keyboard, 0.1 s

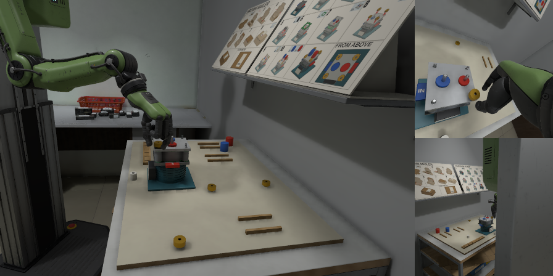R -120 225 643, 0 100 -1, 91 0 -42, 16, tips 15 24 124, 15 69 125, 6 43 74, -10 40 66. Base. Camera 1193, 2 30 95, 100 -7 0

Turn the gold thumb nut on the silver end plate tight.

> d2 r1 w8 i1 q1
